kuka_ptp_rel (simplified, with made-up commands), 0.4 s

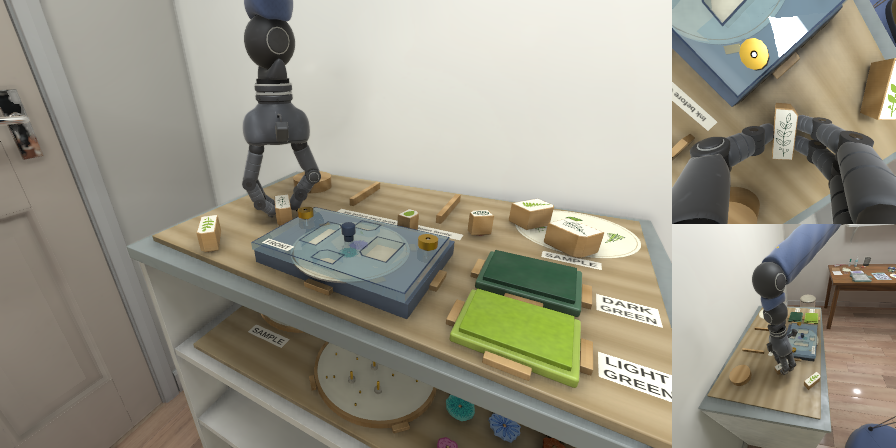R joints 87 33 -109 101 -69 -5 18, 720 -141 48, -3 3 -100, -76 65 4, 21, tips 0 -22 175, 15 22 178, -15 21 178. Torso joints 810. Camera 321 -587 276, 70 57 -43, 61 -79 -5

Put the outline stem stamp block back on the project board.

PTP_REL {A1 0.08, A2 0.00, A3 0.05, A4 0.03, A5 -0.08, A6 0.07, A7 0.03}
GRIP(26.1)
SET_thumb({thumb_x 0.0, thumb_y -32.1, thumb_z 14.1})
SET_index({index_x 0.0, index_y 27.7, index_z 9.5})
SET_middle({middle_x 0.0, middle_y 29.0, middle_z 10.6})
